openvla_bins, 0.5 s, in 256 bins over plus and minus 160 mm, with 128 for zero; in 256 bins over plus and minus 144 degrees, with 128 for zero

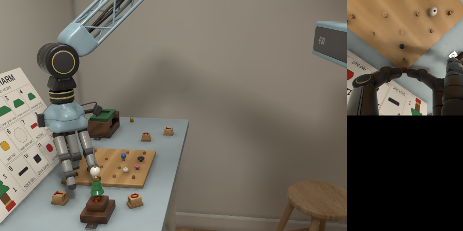R -274 132 923, 2 96 29, 55 23 -80, 9, tips 0 -19 158, 30 110 169, 0 13 160, -30 110 169. Base. Camera 1261, 0 -95 -31

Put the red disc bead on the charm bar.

137 96 109 128 149 135 0 128 128 128 128 124 130 128 128 128 128 124 130 128 128 128
